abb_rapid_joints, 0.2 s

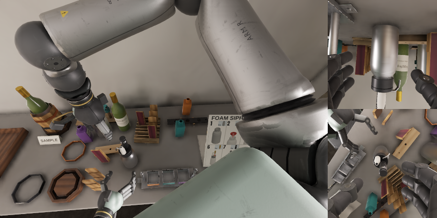R joints 119 9 -105 105 -72 24 169, 448 18 365, 0 -1 -100, 95 31 0, 60, tips 0 -39 145, 23 38 146, 0 39 147, -23 38 146. L joints -11 45 -62 121 26 -15 -75, 365 38 108, 73 -56 -40, 61 79 1, 90, tips 0 55 145, 23 -53 146, 0 -53 147, -23 -53 147. Torso joints 842. Base. Head -30 50. Camera 120 -37 784, 56 -32 -77, -50 -87 0
T_ROB_R: MoveAbsJ [118.6,8.6,-105.4,105.2,-72.3,24.4,168.6], vmax, fine, tool0;
T_ROB_R: g_MoveTo 60.1;
T_ROB_R: Set_thumb [0.0,-39.2,144.9];
T_ROB_R: Set_index [23.0,37.8,146.4];
T_ROB_R: Set_middle [0.0,38.6,146.7];
T_ROB_R: Set_ring [-23.0,37.7,146.3];
T_ROB_L: MoveAbsJ [-11.4,44.8,-61.9,120.8,26.5,-15.2,-74.9], vmax, fine, tool0;
T_ROB_L: g_MoveTo 90.1;
T_ROB_L: Set_thumb [0.0,54.8,145.2];
T_ROB_L: Set_index [23.0,-53.0,146.5];
T_ROB_L: Set_middle [0.0,-53.0,146.7];
T_ROB_L: Set_ring [-23.0,-52.8,146.8];
Set_torso [842.0];
Set_base [0.0,0.0,0.0];
Set_head [-30.0,50.0];

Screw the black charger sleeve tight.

Stop;
